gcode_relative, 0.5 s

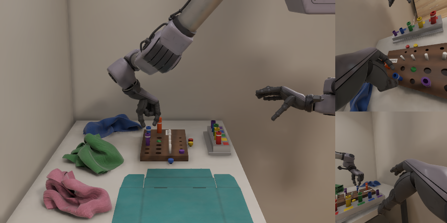R 489 60 131, -6 89 -44, 70 36 62, 96, tips 15 -12 123, 26 105 124, 5 106 125, -16 106 122, -40 102 103. L 447 489 76, 0 0 -100, -63 78 0, 16, tips 16 -25 124, 22 -68 125, 5 -43 74, -11 -40 66, -27 -38 59. Base. Camera -1129 424 533, 97 0 -25, 0 -100 0

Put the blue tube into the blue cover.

T2 G91 G1 X-0.4 Y0.3 Z-9.9 A0.0 B0.0 C0.0 S7.1
T2 M100 (thumb) -0.4 -4.3 0.0
T2 M100 (index) -1.7 7.9 0.1
